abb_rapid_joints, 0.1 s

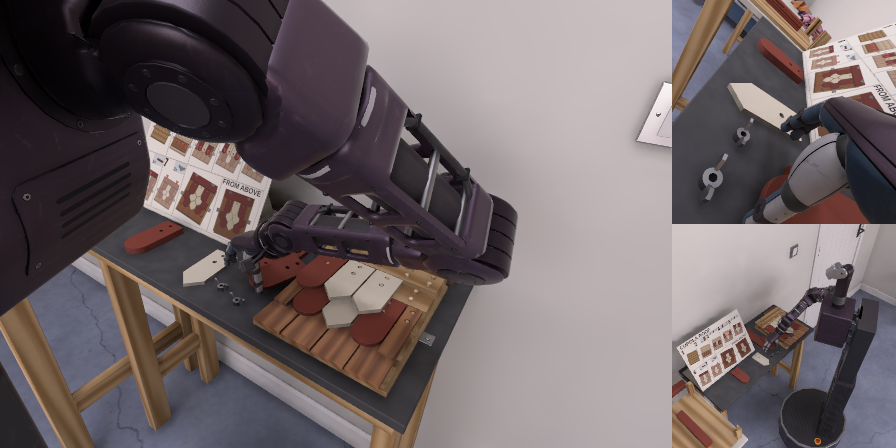R joints 36 47 -80 112 27 -30 23, 383 -38 30, 10 15 -98, 56 81 18, 80, tips 13 -7 104, 20 85 105, 5 86 106, -9 34 55, -18 33 50. Torso joints 767. Base. Camera -153 -272 475, 86 11 -50, 16 -98 6
MoveAbsJ [35.5,47.0,-80.2,111.6,26.6,-30.4,23.3], vmax, fine, tool0;
g_MoveTo 79.9;
Set_thumb [12.7,-7.1,104.2];
Set_index [20.3,85.2,105.4];
Set_middle [5.3,85.5,105.5];
Set_ring [-8.7,33.8,55.1];
Set_little [-17.8,32.6,49.9];
Set_torso [767.1];
Set_base [0.0,0.0,0.0];

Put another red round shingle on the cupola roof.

MoveAbsJ [37.4,48.3,-80.1,114.7,28.6,-32.9,23.4], vmax, fine, tool0;
Set_thumb [12.7,-7.5,103.9];
Set_index [20.2,85.1,106.1];
Set_middle [5.2,85.7,105.5];
Set_ring [-8.8,33.8,55.2];
Set_little [-17.2,32.6,49.8];
